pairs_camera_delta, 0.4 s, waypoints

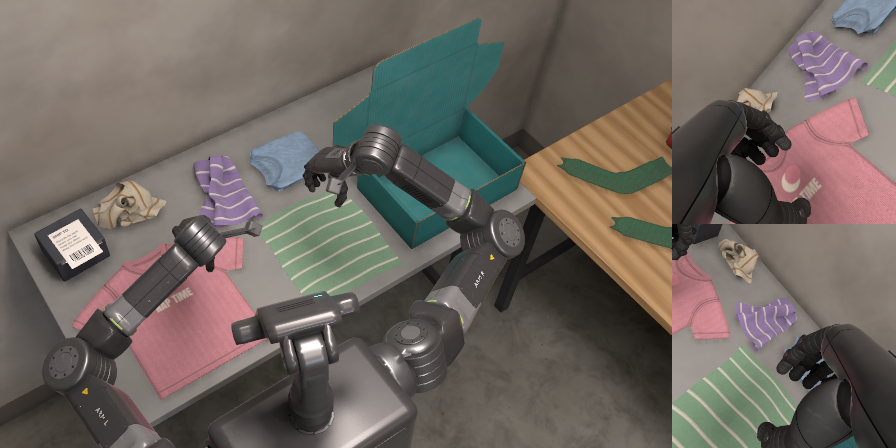R -19 -62 1627, -3 60 80, -77 -52 37, 50, tips 15 16 124, 21 80 126, 4 82 125, -12 80 122, -27 84 109. L -265 62 1641, -4 60 80, 30 77 -56, 50, tips 15 -16 124, 21 -80 126, 4 -82 125, -12 -80 122, -27 -83 109. Base. Camera 1560, 3 -60 -80

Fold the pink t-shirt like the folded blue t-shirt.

R: position x=-95 y=+13 z=+35 rotation rx=+0.9 ry=-8.1 rz=-10.6 grip=-3 thumb thumb_x=+0 thumb_y=-1 thumb_z=+0 index index_x=+0 index_y=-2 index_z=+0 middle middle_x=+0 middle_y=-4 middle_z=+0 ring ring_x=+0 ring_y=-2 ring_z=+0 little little_x=+0 little_y=-2 little_z=+0 | L: position x=+15 y=+33 z=+9 rotation rx=-0.6 ry=+9.0 rz=+11.9 grip=-2 thumb thumb_x=+0 thumb_y=+1 thumb_z=+0 index index_x=+0 index_y=+2 index_z=+0 middle middle_x=+0 middle_y=+3 middle_z=+0 ring ring_x=+0 ring_y=+2 ring_z=+0 little little_x=+0 little_y=+3 little_z=+0 | base forward=+0 left=+0 turn_left=+0.0
